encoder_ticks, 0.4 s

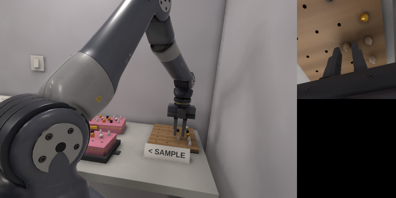R joints 2 48 73 0 59 -26, 586 -21 905, 1 0 -100, 40 -92 0, 22. Torso joints 507. Base. Camera -51 -260 1174, 83 52 -19, 54 -84 6
2075,2596,2876,2050,2714,1752,22,507,0,0,2048

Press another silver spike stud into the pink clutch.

2074,2611,2881,2050,2694,1753,22,507,0,0,2048
